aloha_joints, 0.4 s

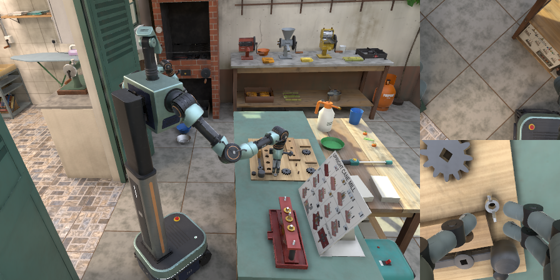R joints 17 40 77 38 -97 136, 482 -508 63, 0 0 -100, -81 -58 0, 26, tips 0 -22 146, 12 21 146, -12 21 147. L joints 14 62 102 -119 83 -79, 542 488 253, 44 0 -90, 0 -100 0, 126, tips 0 75 145, 12 -74 147, -12 -74 147. Torso joints 823. Base. Camera -636 -1277 1100, 54 65 -53, 76 -65 -4
[0.237, 1.086, 1.782, -2.085, 1.453, -1.382, 1.00, 0.000, 0.075, 0.145, 0.012, -0.074, 0.147, -0.012, -0.074, 0.147, 0.299, 0.693, 1.336, 0.660, -1.688, 2.369, 0.21, 0.000, -0.022, 0.146, 0.012, 0.021, 0.146, -0.012, 0.021, 0.147, 0.823, 0.000, 0.000, 0.000]

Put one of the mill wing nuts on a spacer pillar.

[0.239, 1.084, 1.781, -2.087, 1.454, -1.383, 1.00, 0.000, 0.075, 0.145, 0.012, -0.074, 0.147, -0.012, -0.074, 0.147, 0.296, 0.677, 1.309, 0.641, -1.660, 2.356, 0.21, 0.000, -0.023, 0.146, 0.012, 0.021, 0.147, -0.012, 0.021, 0.147, 0.823, 0.000, 0.000, 0.000]
